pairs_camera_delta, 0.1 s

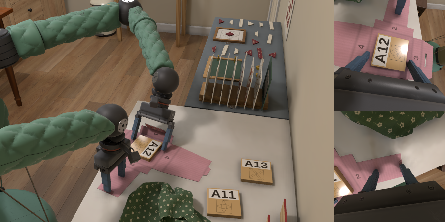R -152 201 1010, -4 85 53, -46 45 -76, 60. L -59 100 1151, -27 96 6, -88 -27 39, 106. Camera 765, 0 -82 -58

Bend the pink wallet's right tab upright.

R: position x=+1 y=+1 z=+2 rotation rx=+1.0 ry=+0.2 rz=-0.3 grip=-1 | L: position x=+0 y=+5 z=+3 rotation rx=+0.1 ry=+0.1 rz=-0.2 grip=-1
